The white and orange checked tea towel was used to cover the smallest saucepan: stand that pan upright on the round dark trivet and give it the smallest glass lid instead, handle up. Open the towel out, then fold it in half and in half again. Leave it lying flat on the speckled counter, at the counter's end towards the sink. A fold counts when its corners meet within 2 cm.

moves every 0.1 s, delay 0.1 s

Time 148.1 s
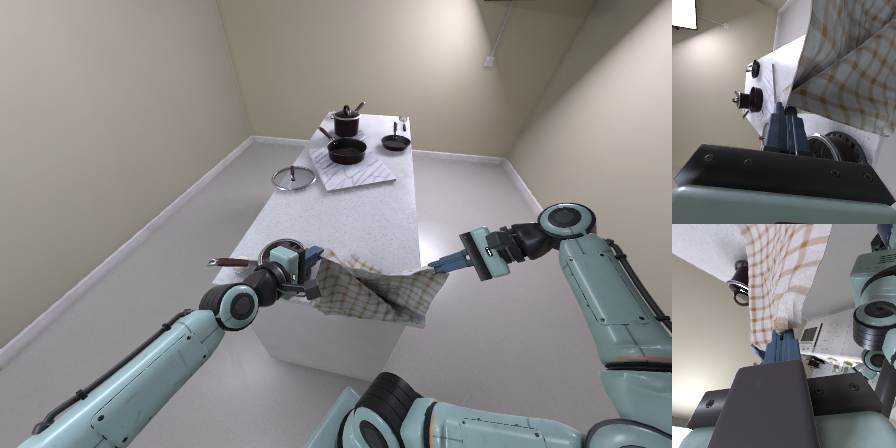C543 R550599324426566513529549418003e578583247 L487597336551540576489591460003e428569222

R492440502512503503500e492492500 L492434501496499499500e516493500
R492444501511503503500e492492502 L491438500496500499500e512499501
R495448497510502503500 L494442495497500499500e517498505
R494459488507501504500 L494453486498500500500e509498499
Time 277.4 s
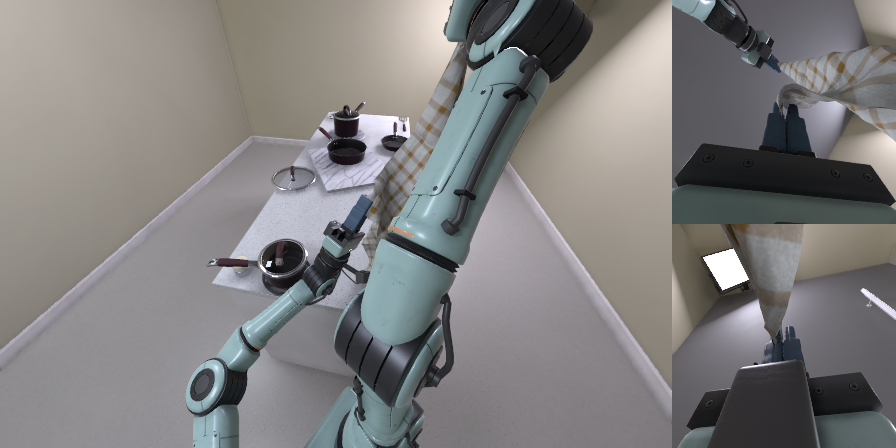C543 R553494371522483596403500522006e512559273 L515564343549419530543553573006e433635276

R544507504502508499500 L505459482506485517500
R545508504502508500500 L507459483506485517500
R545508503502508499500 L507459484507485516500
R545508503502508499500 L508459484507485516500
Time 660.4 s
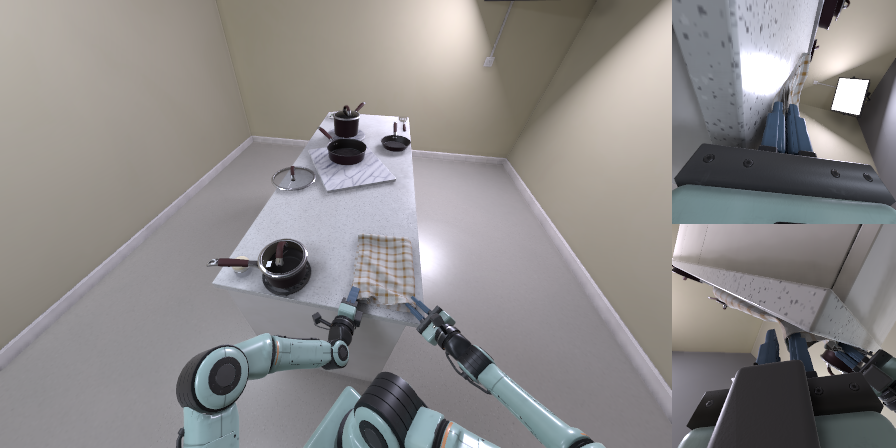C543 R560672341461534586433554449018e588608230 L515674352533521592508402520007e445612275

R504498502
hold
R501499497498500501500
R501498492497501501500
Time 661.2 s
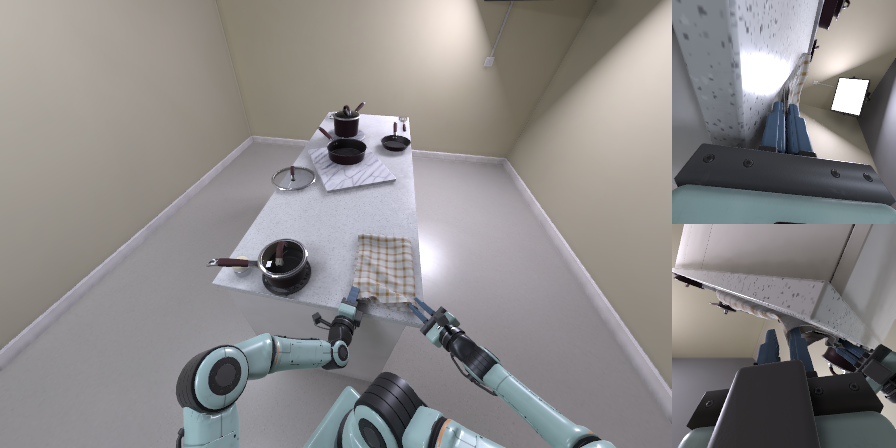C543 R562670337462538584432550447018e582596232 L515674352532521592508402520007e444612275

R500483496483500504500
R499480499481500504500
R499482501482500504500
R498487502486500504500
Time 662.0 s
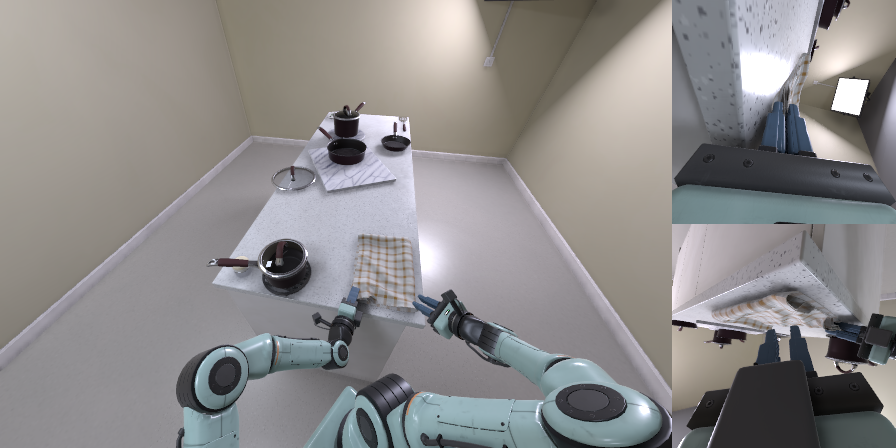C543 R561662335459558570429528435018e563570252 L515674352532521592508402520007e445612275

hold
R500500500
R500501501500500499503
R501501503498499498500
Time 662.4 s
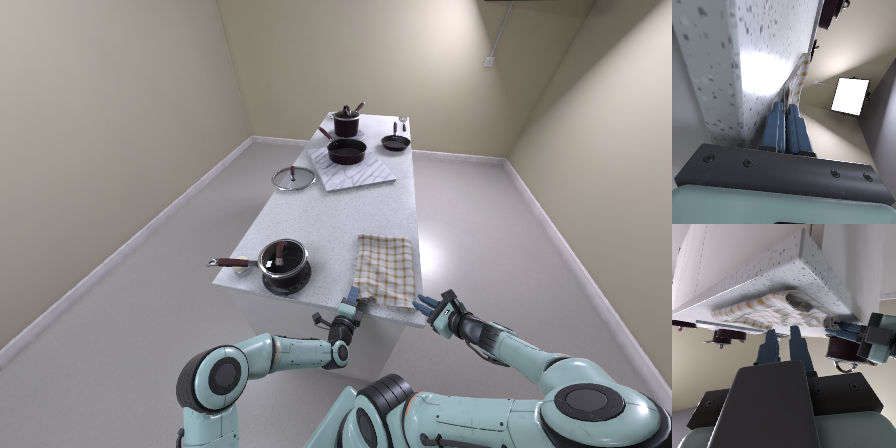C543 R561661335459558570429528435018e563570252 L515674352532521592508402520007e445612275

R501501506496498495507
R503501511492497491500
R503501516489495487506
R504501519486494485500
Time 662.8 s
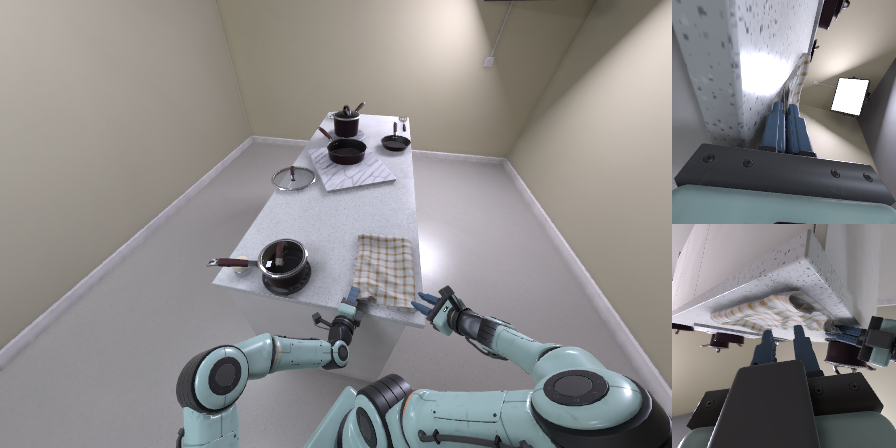C543 R562662337461563567431528433026e560568256 L515674353532521592508402520007e444612275

R504502520485494484506
R504503520485494484500
R503503520486494484506
R503503521486494485500
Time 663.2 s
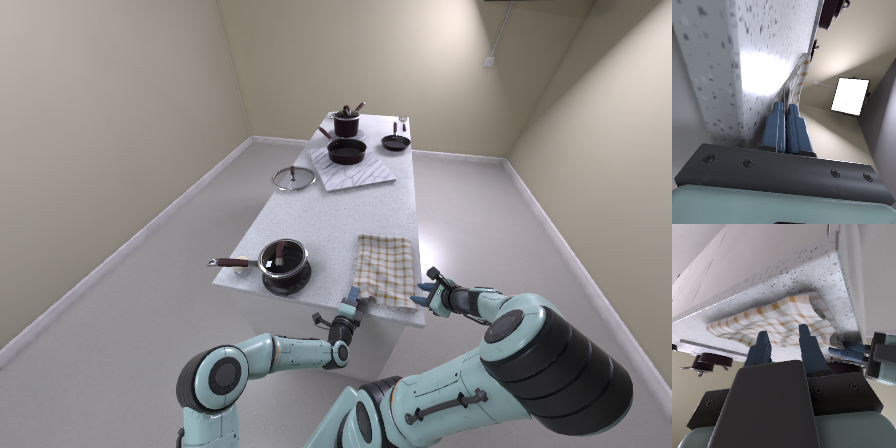C543 R563662344471582550443527423045e548562273 L515674352532521592508402520007e445612275

R503502521486494485506
R504502521485494484500
R504502521485493484500
R504504523485491485500
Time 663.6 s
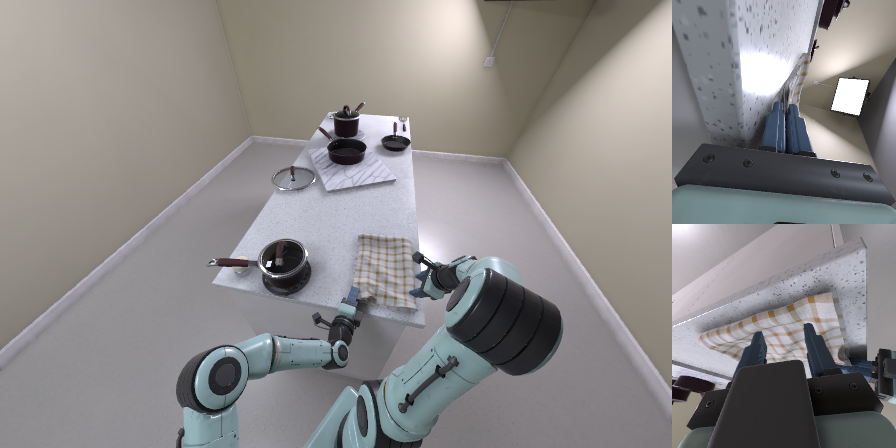C543 R564663350482592535452523415050e543562281 L515674352532521592508402520007e445612275

R504506525485490487500
R504508527485488489500
R504509527486488490500
R503511522489490493500
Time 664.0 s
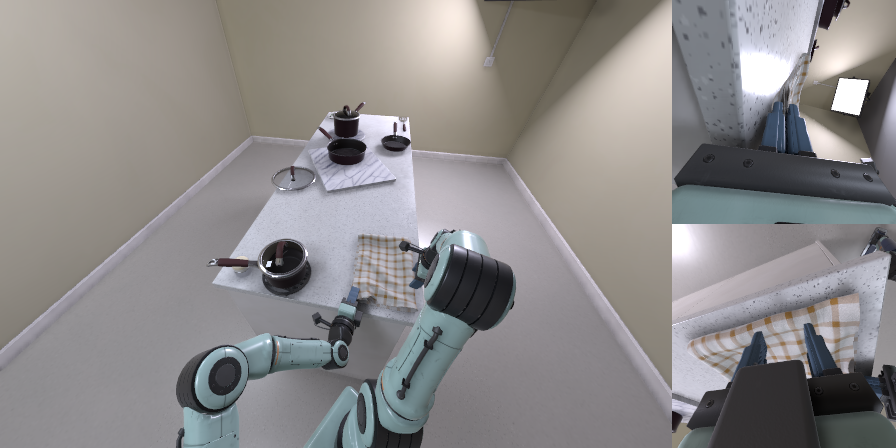C543 R566665360495599514467512406050e540566297 L515674352532521592508402520007e445612275

R502515516492493495500
R501518509
R501520504
R501519501
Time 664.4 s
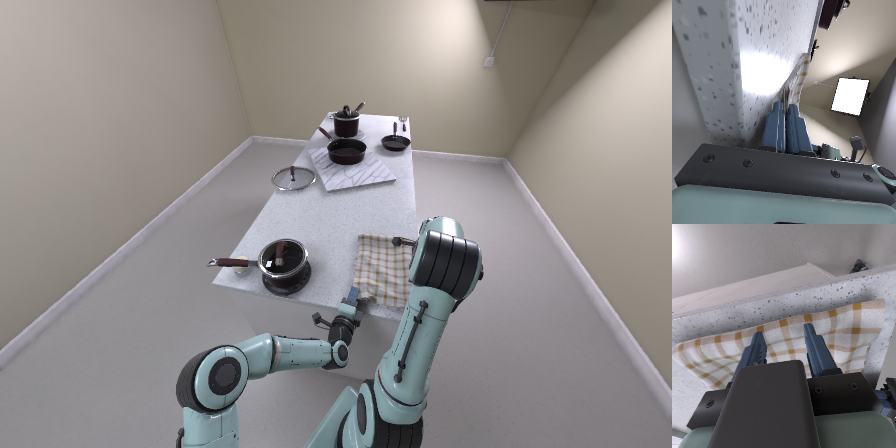C543 R566670365500600505476505403050e539571306 L515674352532521592508402520007e445612275

R501517500
R501511500
R500504500
R500495501
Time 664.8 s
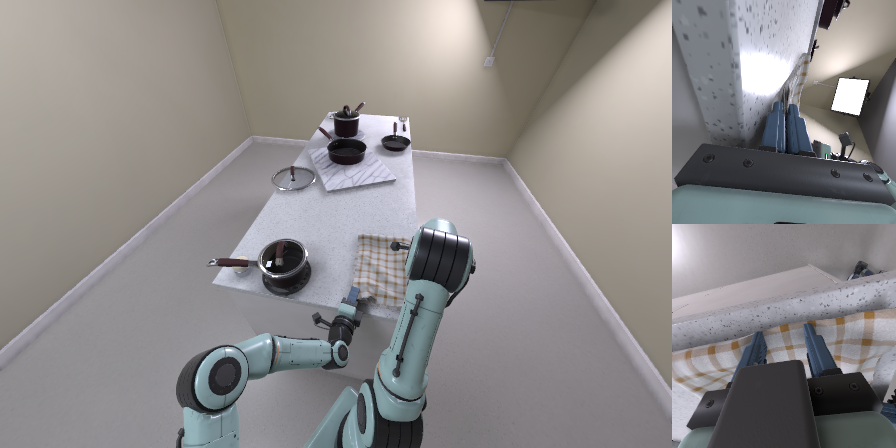C543 R567676365500600505476505403050e539572309 L515674352532521592508402520007e445612275

R500486502
R501476505
R502471510
R503475523
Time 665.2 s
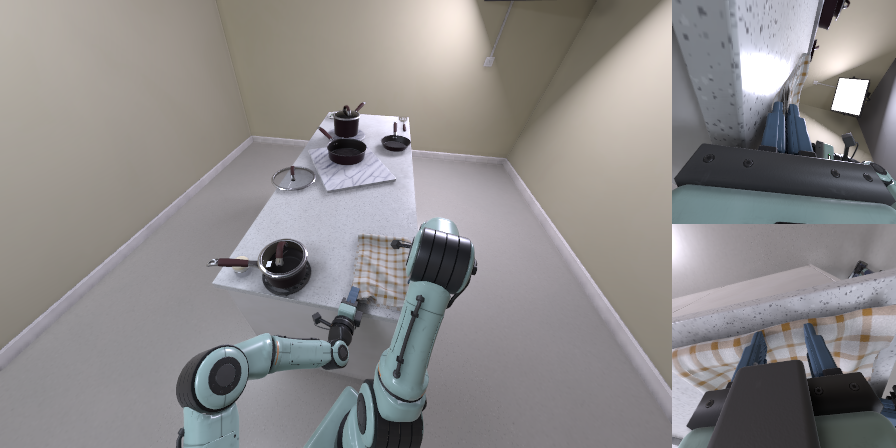C543 R567670366500600505476505403050e539571306 L515674352532521592508402520007e445612275

R505484537
R506493549
R508497555
R508499556
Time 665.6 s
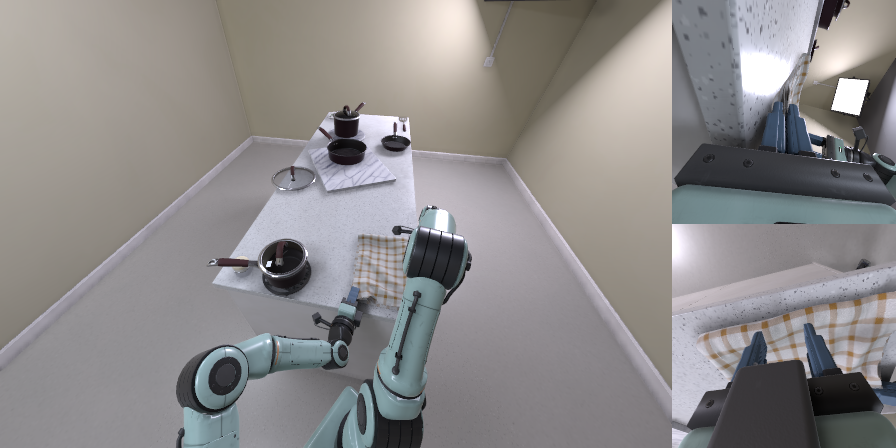C543 R569665378500600505475505403050e539577316 L515674352532521592508402520007e445612275

R507500552
R506508539
R504515525
R503522512
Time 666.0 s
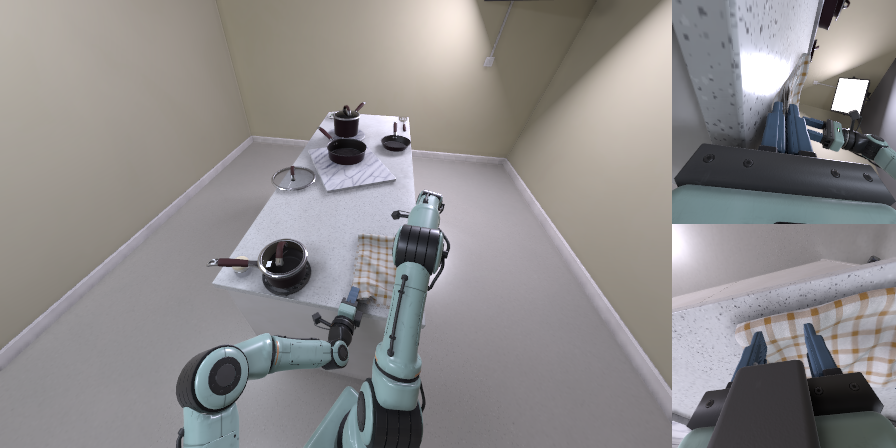C543 R571666394500600504475504403050e539589327 L515674352532521592508402520007e445612275

R502522506
R502521502
R501518501
R501512500
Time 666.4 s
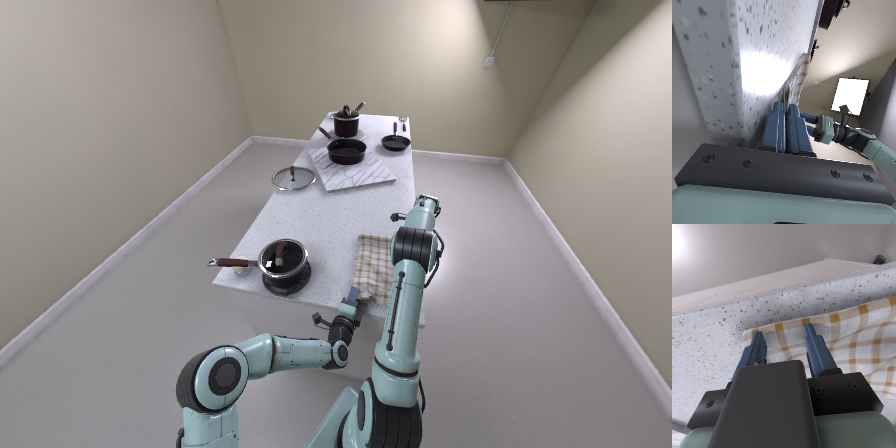C543 R572673396500600505476505403050e540592330 L515674352532521592508402520007e445612275

R500505500
R500495500500500499503
R499486501500500499503
R496476502501500499497
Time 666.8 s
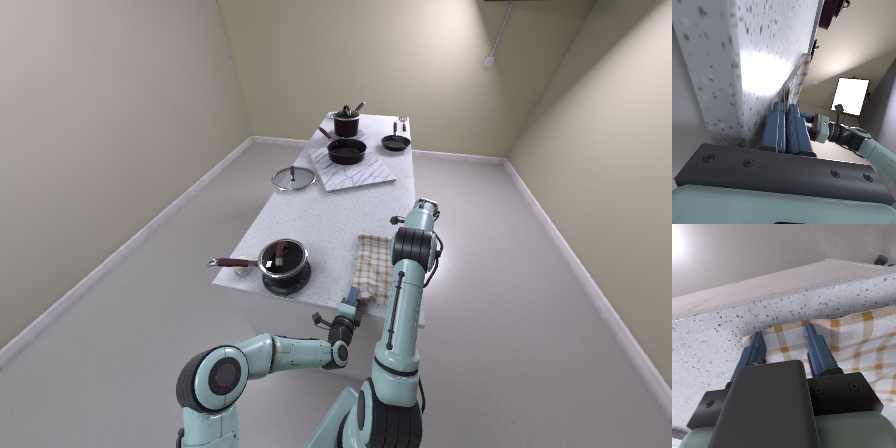C543 R572674396500600505476505403053e539592330 L515674352532521592508402520007e445612275

R492471502
R482474504504500498500
R473482505506500497500
R470490506507500497500
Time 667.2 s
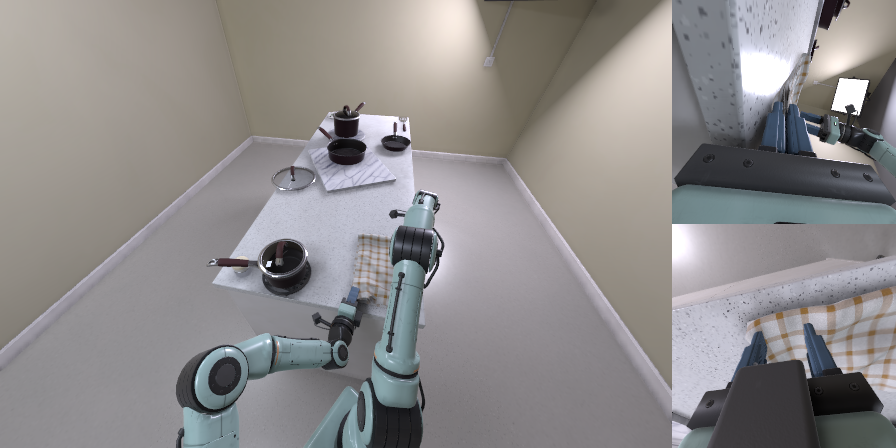C543 R568666397502600508476508403050e537586326 L514674352532521592508402520007e444612275

R475494505506500497500
R486498504504500498503
hold
R499500501
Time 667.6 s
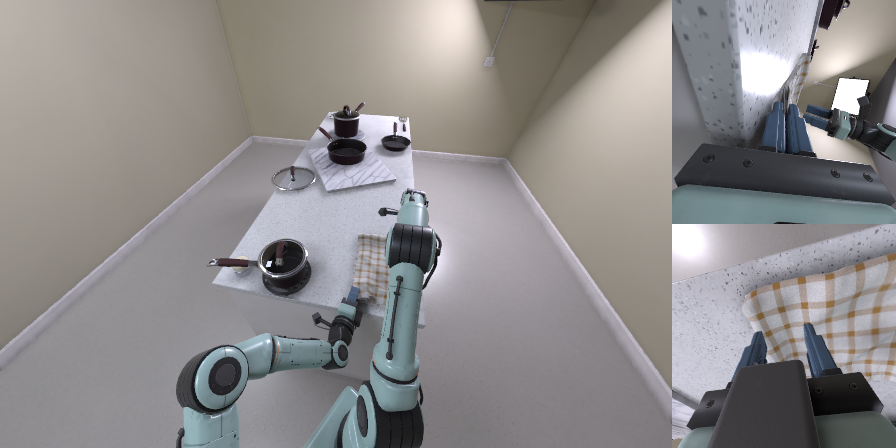C543 R561664399505599514476515404053e534583323 L515674352532521592508402520007e445612275

hold
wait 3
R495504500499500501473
R491509501498500501460
R486517503497500501460
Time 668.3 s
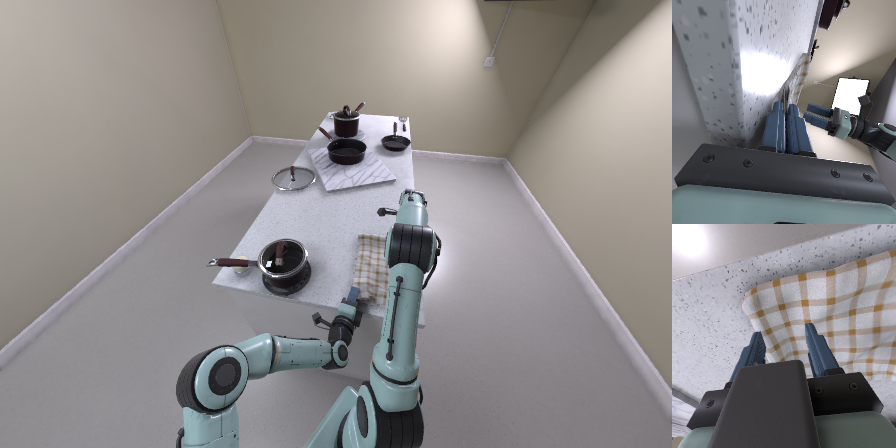C543 R560664399505599514476515404045e534582323 L515674352532521592508402520007e445612275

R486523504497500501486
R490526506
R496524508
R501516512
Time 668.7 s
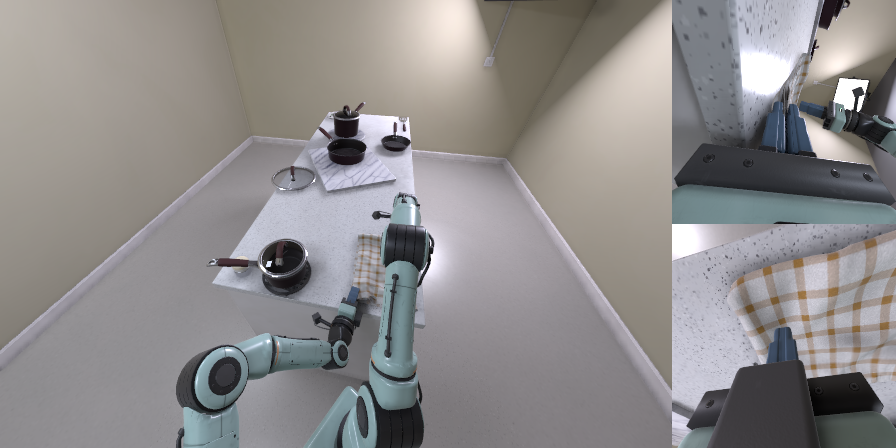C543 R556671400504599511476512404000e532587328 L515674352532521592508402520007e445612275

R503509514
R503503516
R503502517
R503500516
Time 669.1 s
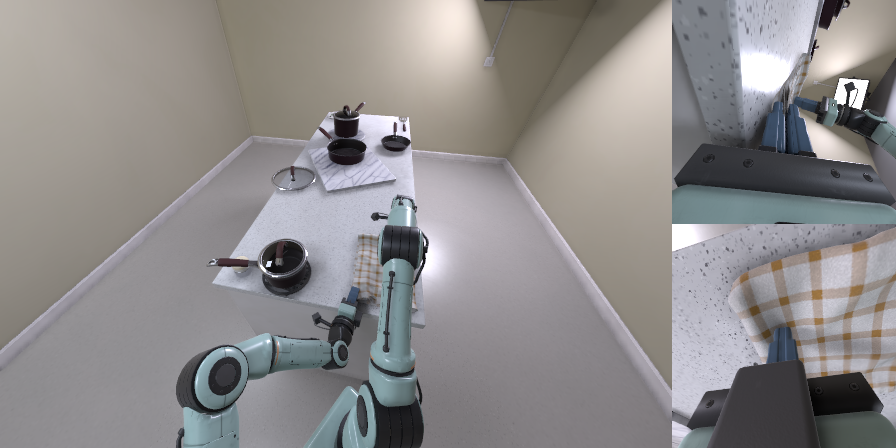C543 R557675405504599511476512404000e532592332 L515674352532521592508402520007e445612275

R502498514
R502489510
R499480505
R492477500
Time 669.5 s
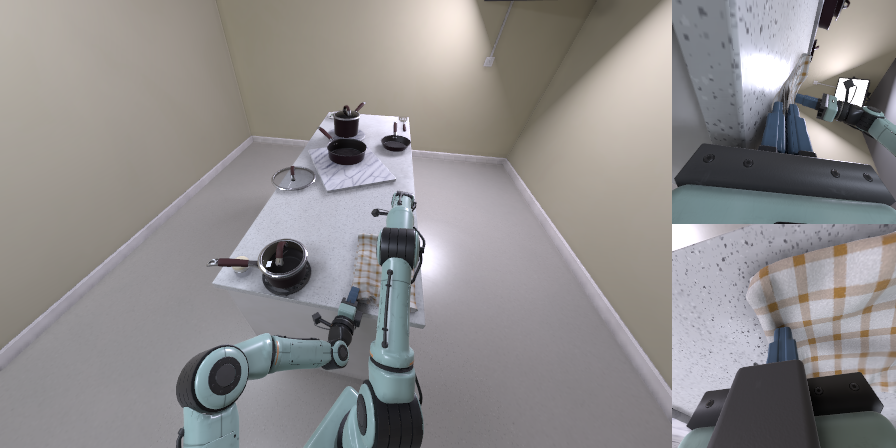C543 R557673409504599511476512404000e533596334 L515674352532521592508402520007e445612275

R484481495
R473490491
R465497488
R460501486
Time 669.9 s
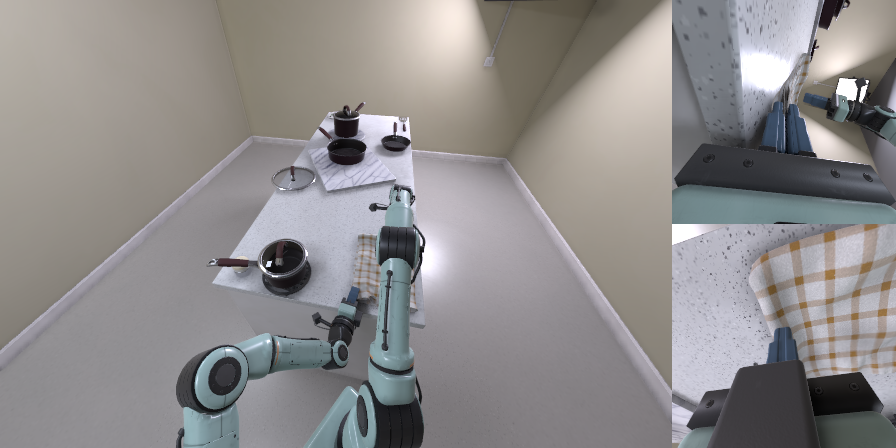C543 R551667408504599511476512404000e530590330 L515674352532521592508402520007e445612275

R462504487
R472511491
R484517497
R494520504
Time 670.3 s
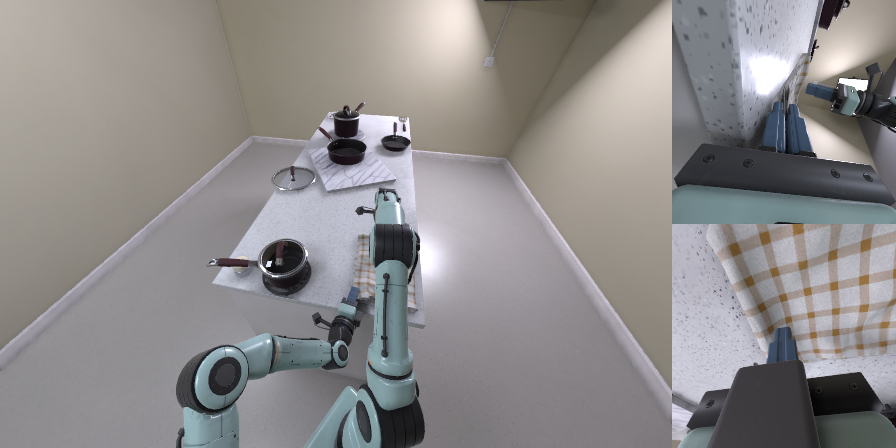C543 R540669404504599511476512404000e526586328 L515674353532521592508402520007e445612275

R499518509
R502511514
R503506516
R503502517
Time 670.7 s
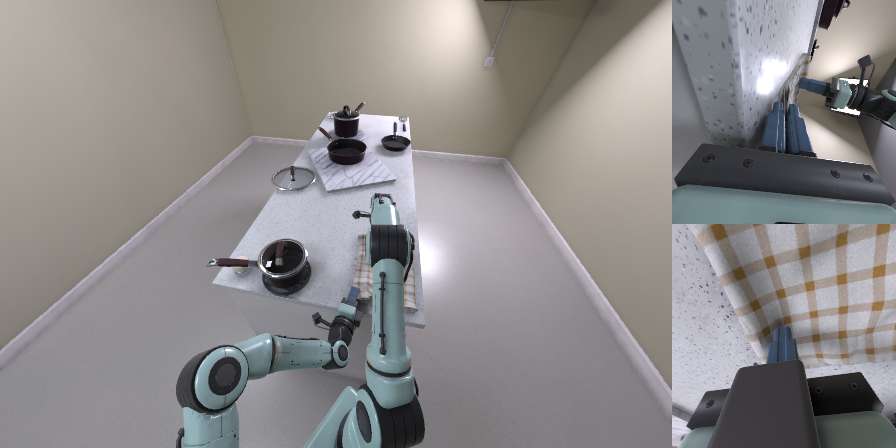C543 R539674407504599511476512404000e525591331 L515674352532521592508402520007e445612275

R503501516
R502499514
R502494511
R499484507
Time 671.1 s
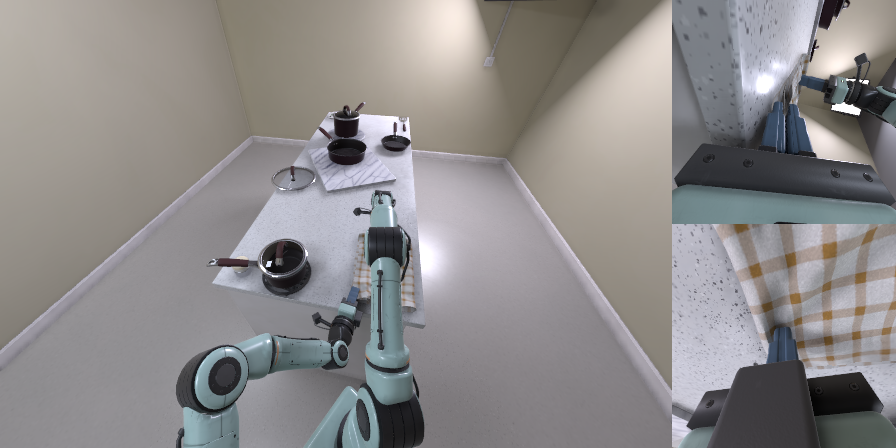C543 R540674412504599511476511404000e525596335 L515674352532521592508402520007e445612275

R497475504501500499511
R490475502502501495500
R481481501504502490517
R470488500505503485500
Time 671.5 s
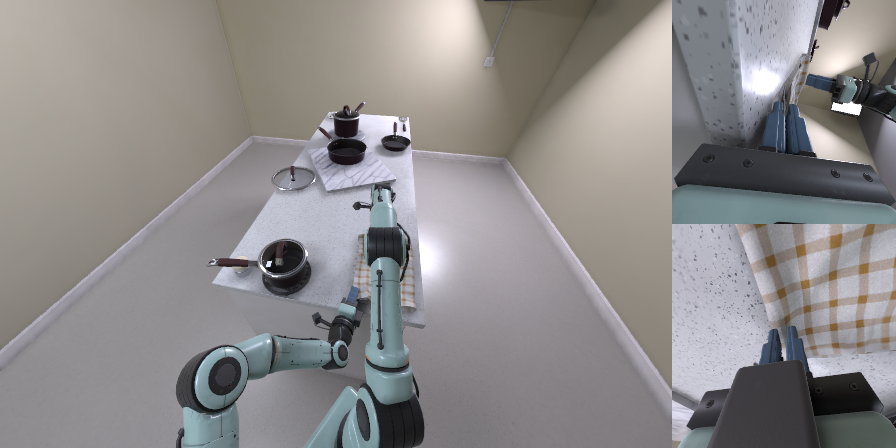C543 R538667414507599512476514404025e523593333 L514674352532521592508402520007e444612275

R464491500506503481516
R461491500507503479500
R463492500507503480506
R470493500506503484500
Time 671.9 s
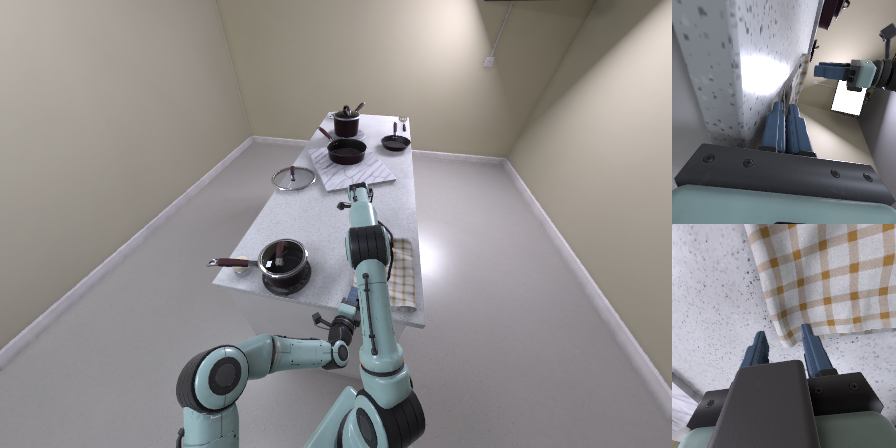C543 R528664413525595517476524406044e513590330 L515674352532521592508402520007e445612275

R479495500504503489500e478504496
R489497500502502494500e490503499
R495499501
R499500501500500499500
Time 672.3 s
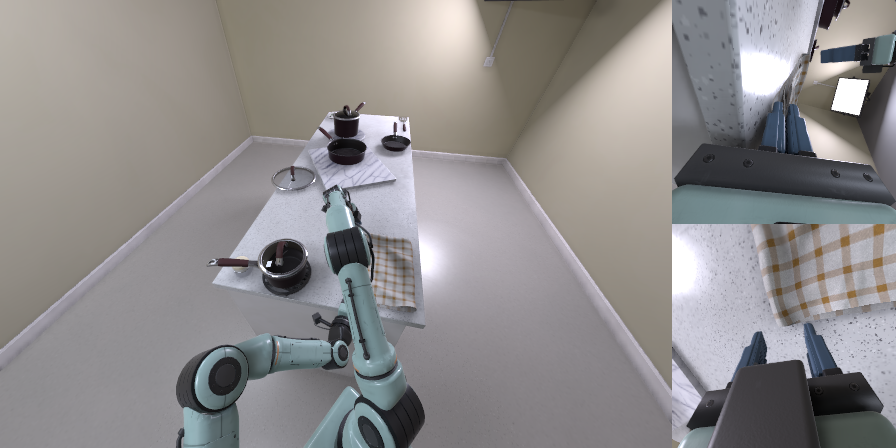C543 R520662413541589522478533408050e503591328 L515674352532521592508402520007e445611275

hold
hold
R500501494499499502496
R500501486498498504486
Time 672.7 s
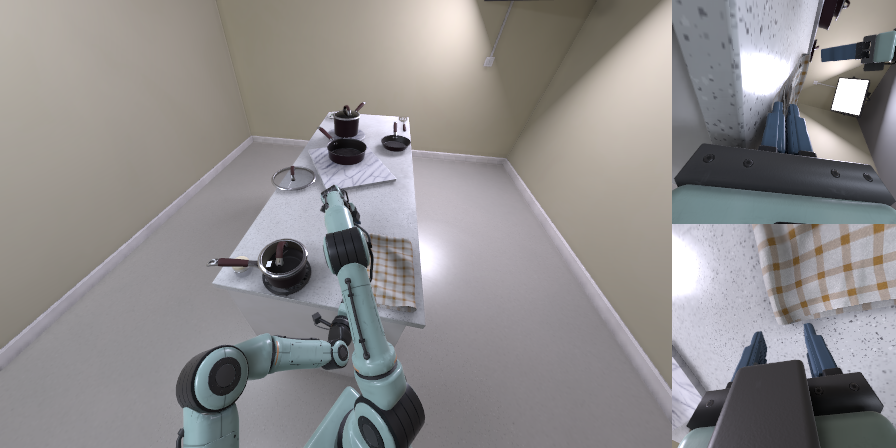C543 R519662414541589522478533408050e503591328 L515674352532521592508402520007e445611275

R499502472495497508500
R499503459493496511488
R499505447491495514500
R498505440490493515488
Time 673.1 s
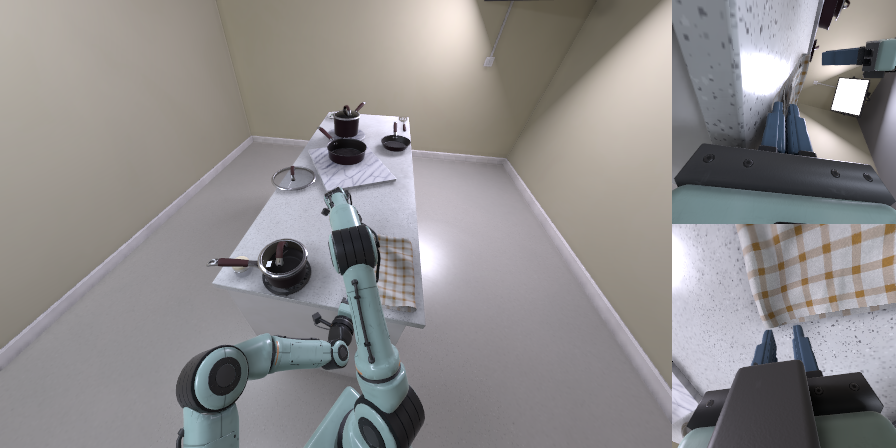C543 R519663404532593518479526406024e510581321 L515674352532521592508402520007e445611275

R498505437489493516500
R498505437488493517494
R498506439489494516500
R498507445490494515495
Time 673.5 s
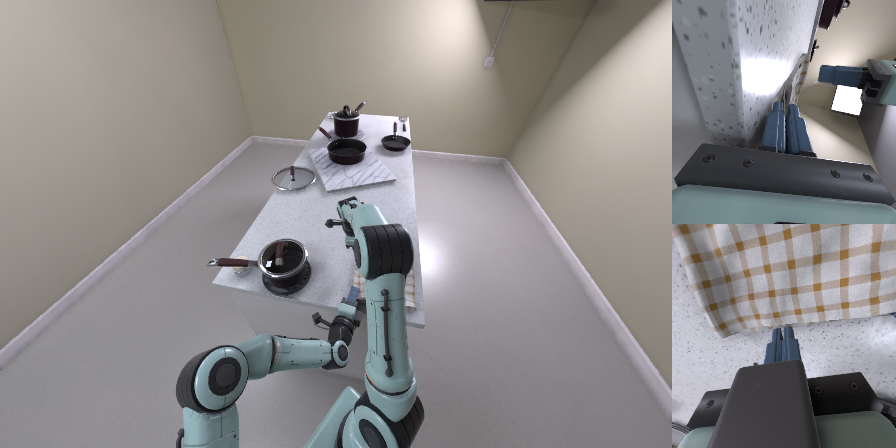C543 R518664383513599508483510402003e523571311 L515674352532521592508402520007e445611275

R498512458492495511500
R499518472494497507500
R499523486
R500524493499500501500
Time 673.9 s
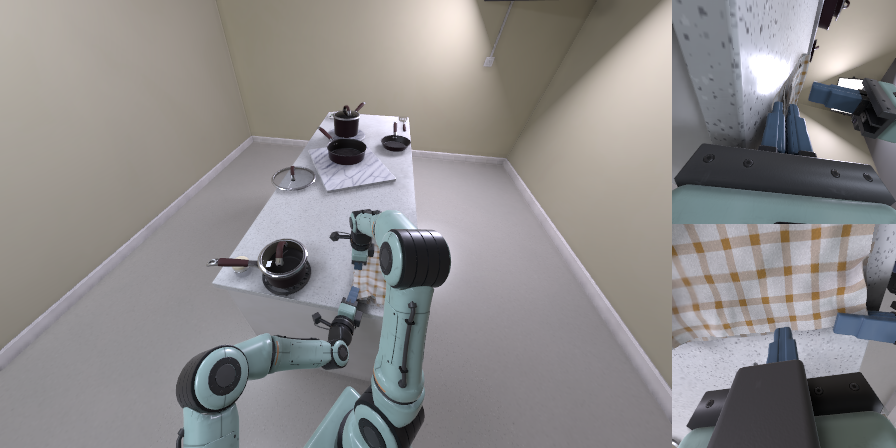C543 R518669369500600500488500401000e528569307 L514674353532521592508402520007e444611275

R500521497
R500518498
R500511499
R500506500
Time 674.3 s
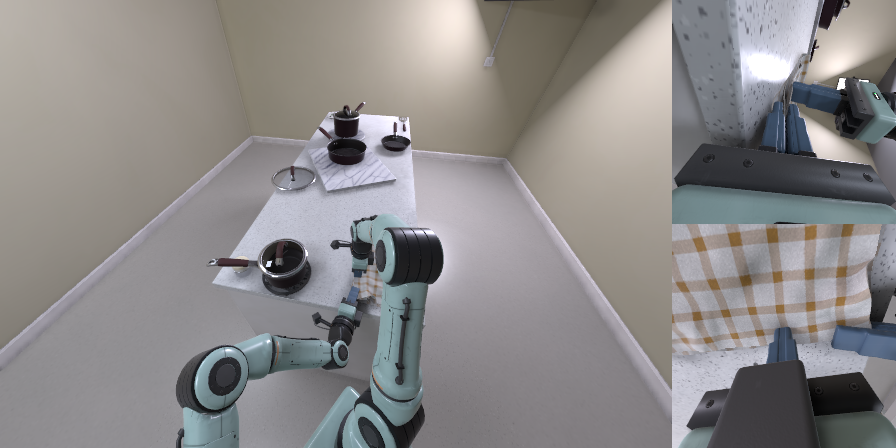C543 R518675367500600500488500401000e526570309 L515674352532521592508402520007e445611275

hold
hold
hold
L499501501499500500507
L499500501499500501510
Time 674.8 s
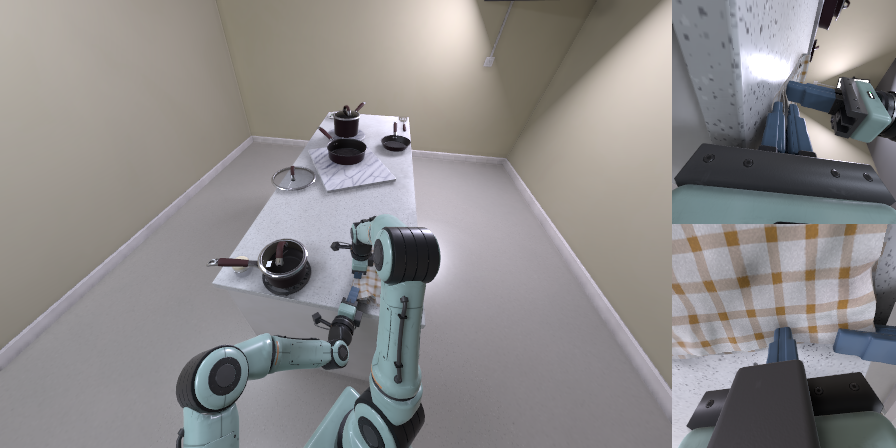C543 R518676367500600500488500401000e526571310 L515674353532521592508402520008e445611275

L499498501499500501504
L499500501499500501504
L500495502
L500496501499499500506
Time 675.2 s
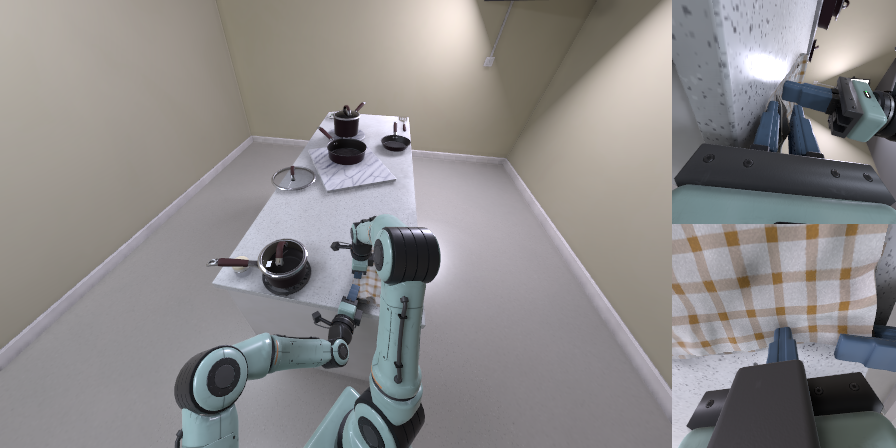C543 R518676367500600500488500401000e526571310 L514672353532522592509402520020e445610275

L500495501
L500496501
hold
hold
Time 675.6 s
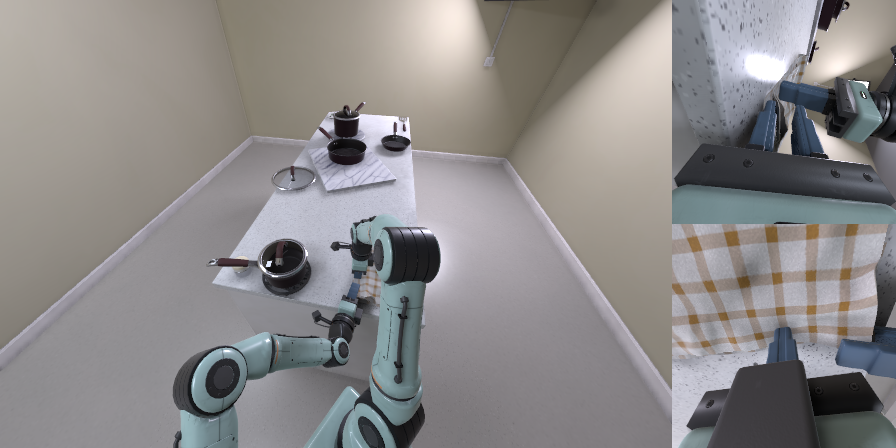C543 R518676367500600500488500401000e526571309 L514671353532522592508403521024e445609274

L499499497
L498499494e494500498
L496499490
L496500488
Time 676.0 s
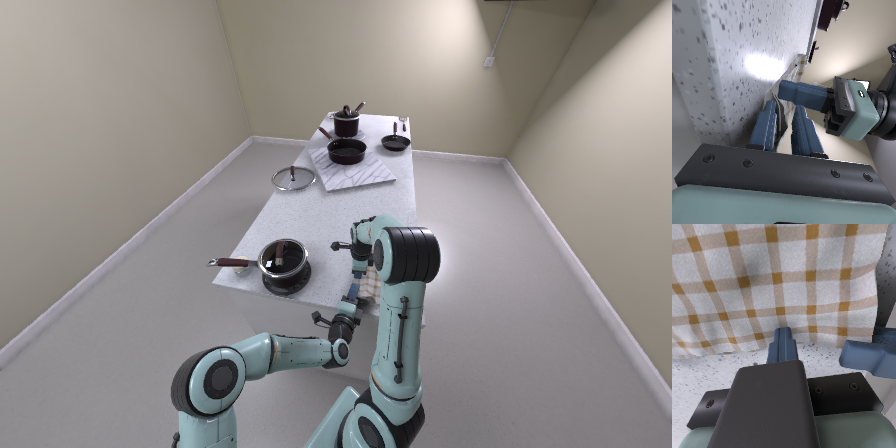C543 R518676367500600500488500401000e526571309 L514671351532522592508403521024e444608274

L496499487
L496500487
L495500488
L495500488
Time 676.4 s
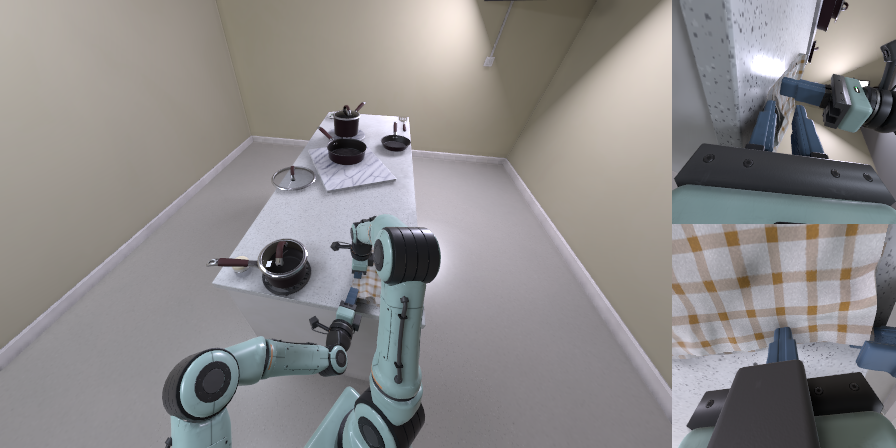C543 R518676367500600500488500401000e526571309 L512670347532522592508403521024e442607273

L496500488
L496500487
L496500487
L495499487500501501503
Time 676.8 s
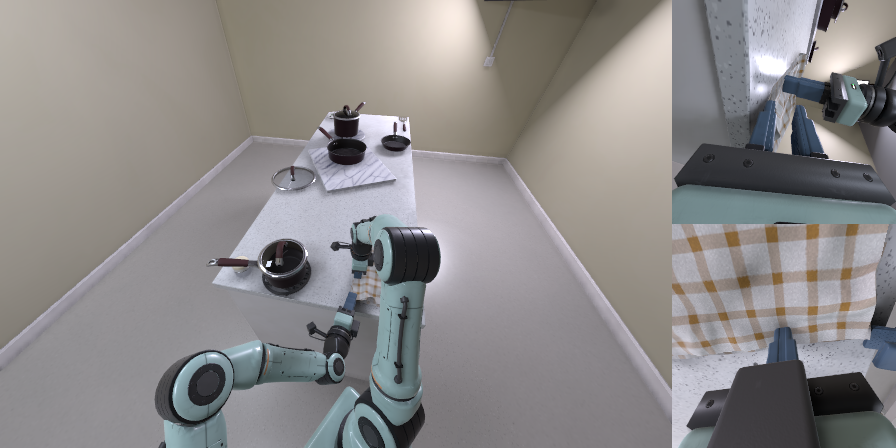C543 R518676367500600500488500401000e526571309 L511670343532522592508402521024e441606272

L496497485501503502500
L497494482503506505500
L498490477505509508500e489488489
L498488475505511509503
